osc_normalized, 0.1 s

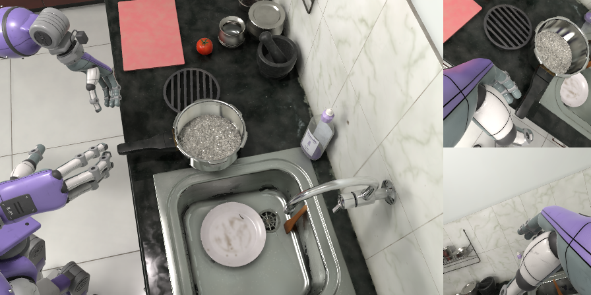R 265 -269 546, 86 22 -46, 38 -88 29, 96, tips 15 -12 123, 21 106 124, 4 106 125, -13 107 122. L 483 -86 228, -53 -60 -59, -76 3 65, 51, tips 15 -13 124, 21 -80 125, 4 -80 125, -12 -81 122. Camera 132 -612 1180, 39 21 -90, 54 -84 4

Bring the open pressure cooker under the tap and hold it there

[0.000, 0.000, 0.000, 0.000, 0.000, 0.000, -1.00, 0.000, 0.000, 0.000, 0.000, 0.000, 0.000, 0.000, 0.000, 0.000, 0.000, 0.000, 0.000, 0.058, -0.023, -0.048, -0.018, 0.088, 0.057, -0.08, 0.000, 0.000, 0.000, 0.000, 0.000, 0.000, 0.000, 0.000, 0.000, 0.000, 0.000, 0.000]
